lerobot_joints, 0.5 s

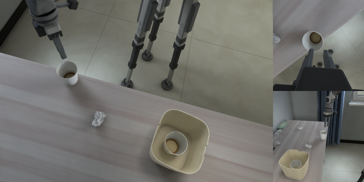R joints -9 60 5 83 3 36 9, 569 145 141, 0 11 -99, 0 -99 -11, 24. Torso joints 414. Camera 605 589 728, -29 -31 -91, -86 51 10
{"j1.pos": -8.9, "j2.pos": 59.8, "j3.pos": 5.0, "j4.pos": 82.8, "j5.pos": 3.4, "j6.pos": 36.5, "j7.pos": 8.6, "grip.pos": 31, "t1.pos": 413.7}

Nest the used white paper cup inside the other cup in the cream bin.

{"j1.pos": -6.8, "j2.pos": 64.7, "j3.pos": 5.6, "j4.pos": 79.1, "j5.pos": 3.5, "j6.pos": 35.0, "j7.pos": 6.4, "grip.pos": 31, "t1.pos": 413.7}
